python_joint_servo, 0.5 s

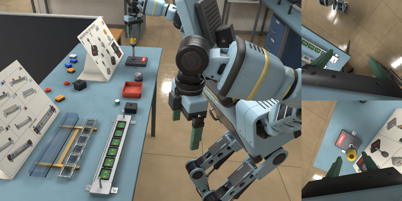R joints 46 114 -12 64 -70 102 -141, 323 -731 1060, 2 0 -100, 93 36 1, 61. L joints 16 136 41 90 -45 103 -151, 440 345 1174, 0 0 -100, 0 100 0, 110. Torso joints 325. Base. Camera 679 820 1604, -25 -80 -55, -96 28 1
right.servo_j([0.811, 1.988, -0.209, 1.109, -1.221, 1.777, -2.456])
right.gripper.move(0.061)
left.servo_j([0.278, 2.372, 0.718, 1.572, -0.787, 1.794, -2.634])
left.gripper.move(0.110)
torso.move(0.325)
base.move(0.000, 0.000, 0.000)

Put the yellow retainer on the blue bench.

right.servo_j([0.859, 1.943, -0.282, 1.123, -1.262, 1.727, -2.481])
